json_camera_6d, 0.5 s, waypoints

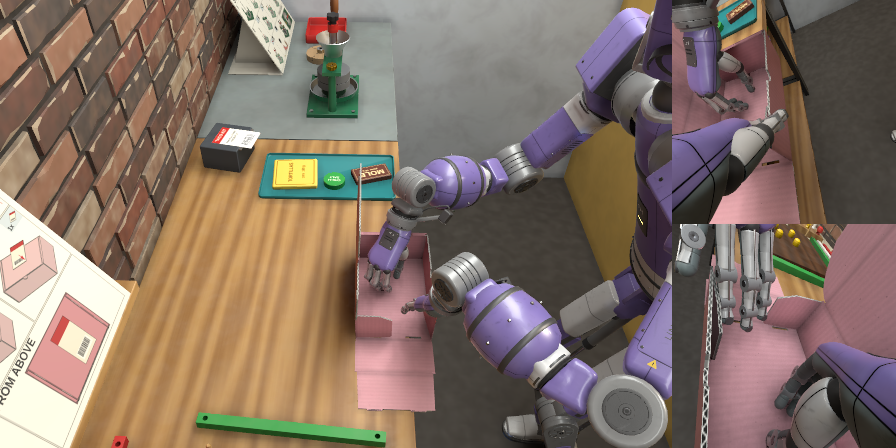R 123 124 1255, 9 66 75, -63 62 -47, 23, tips 15 28 124, 21 66 126, 4 66 125, -12 66 122. L 203 223 1082, 12 90 41, 32 36 -88, 29, tips 56 -104 75, 26 -143 98, 4 -153 102, -17 -145 97. Base. Camera 1752, -1 -73 -69
{"right": {"position": [0.123, 0.124, 1.255], "rotation": [0.770, 0.429, -0.471, -0.631, 0.621, -0.466], "gripper": 0.023, "thumb": [0.015, 0.028, 0.124], "index": [0.021, 0.066, 0.126], "middle": [0.004, 0.066, 0.125], "ring": [-0.012, 0.066, 0.122]}, "left": {"position": [0.203, 0.223, 1.082], "rotation": [0.940, -0.240, 0.243, 0.318, 0.358, -0.878], "gripper": 0.029, "thumb": [0.056, -0.104, 0.075], "index": [0.026, -0.143, 0.098], "middle": [0.004, -0.153, 0.102], "ring": [-0.017, -0.145, 0.097]}, "base": [0.000, 0.000, 0.000]}

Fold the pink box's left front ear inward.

{"right": {"position": [0.124, 0.129, 1.262], "rotation": [0.771, 0.431, -0.469, -0.629, 0.631, -0.454], "gripper": 0.030, "thumb": [0.014, 0.028, 0.125], "index": [0.022, 0.080, 0.128], "middle": [0.004, 0.066, 0.125], "ring": [-0.012, 0.066, 0.122]}, "left": {"position": [0.181, 0.211, 1.051], "rotation": [0.934, -0.253, 0.251, 0.334, 0.376, -0.864], "gripper": 0.031, "thumb": [0.056, -0.104, 0.075], "index": [0.028, -0.146, 0.090], "middle": [0.004, -0.153, 0.102], "ring": [-0.018, -0.145, 0.097]}, "base": [0.000, 0.000, 0.000]}
